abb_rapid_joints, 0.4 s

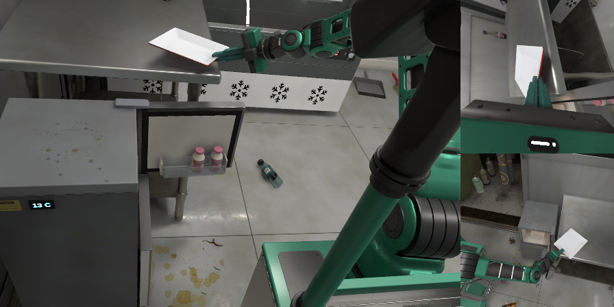R joints 8 42 19 98 -34 -2 48, 1003 241 895, 49 73 -48, -27 -39 -88, 2. Camera -111 469 1473, 72 -23 -66, -15 -97 17
MoveAbsJ [7.7,41.8,18.6,97.9,-33.7,-1.6,48.3], vmax, fine, tool0;
g_MoveTo 2.0;

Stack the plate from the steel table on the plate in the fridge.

MoveAbsJ [8.6,40.8,18.8,98.5,-34.6,-1.7,48.3], vmax, fine, tool0;
g_MoveTo 0.0;
